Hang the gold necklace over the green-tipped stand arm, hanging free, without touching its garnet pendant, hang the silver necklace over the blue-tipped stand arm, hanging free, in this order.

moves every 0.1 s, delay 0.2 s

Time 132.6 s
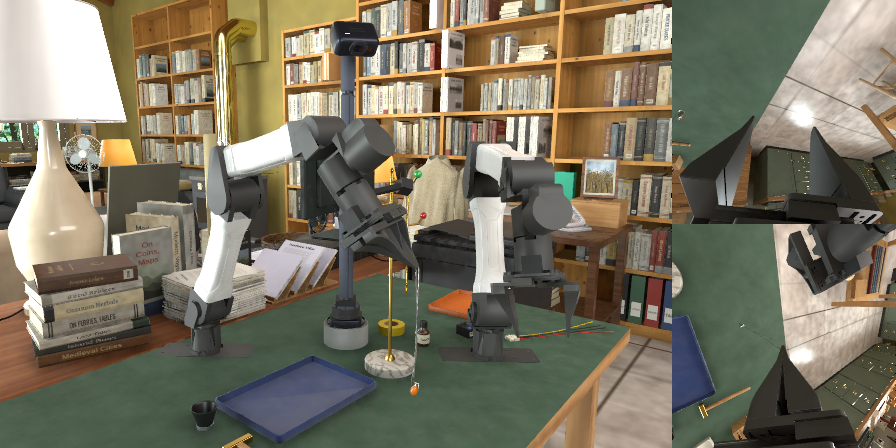C511 R530557445553582478567444451000 L584586447500594467588484455073

hold
hold
hold
hold
hold
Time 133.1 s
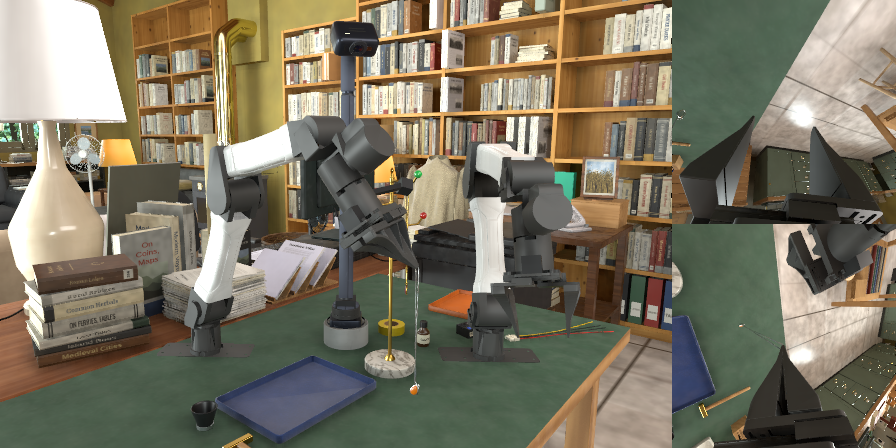C511 R530557445553582478567444451000 L584586447500594467588484455073

hold
hold
hold
hold
hold
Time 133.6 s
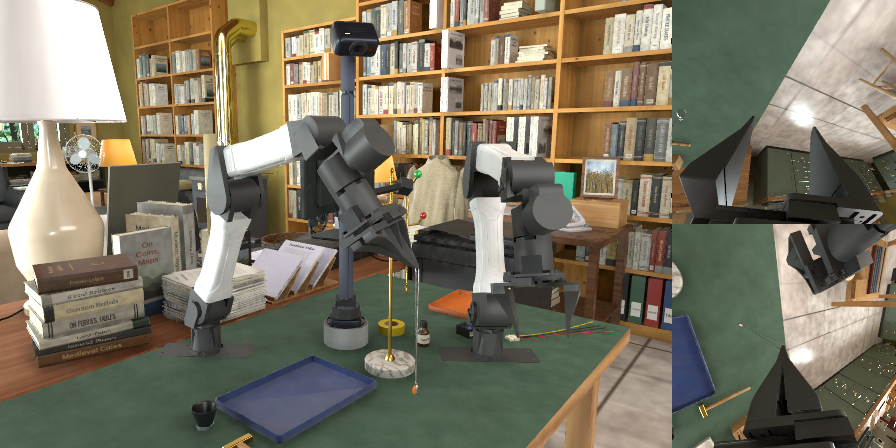C511 R530557445553582478567444451000 L584586447500594467588484455073

hold
hold
hold
hold
hold
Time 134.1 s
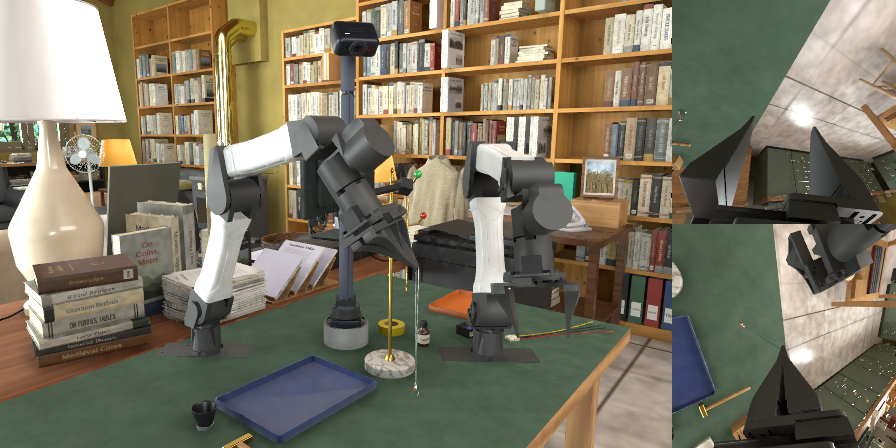C511 R530557445553582478567444451000 L584586447500594467588484455073

hold
hold
hold
hold
hold
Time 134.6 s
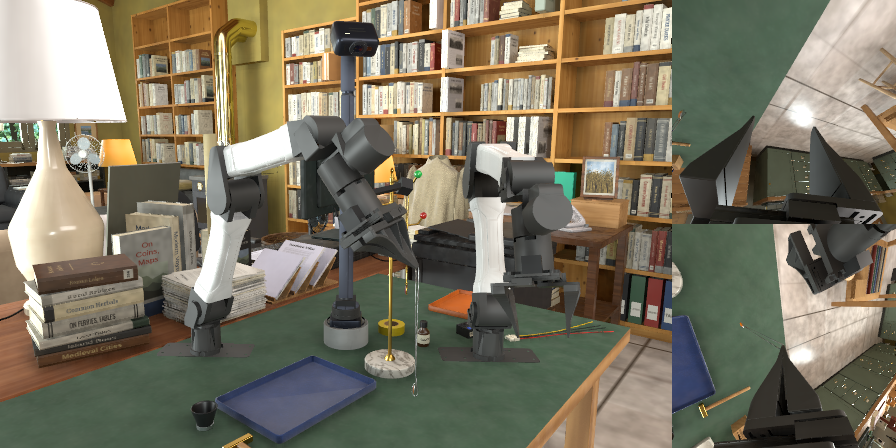C511 R530557445553582478567444451000 L584586447500594467588484455073

hold
hold
hold
hold
hold
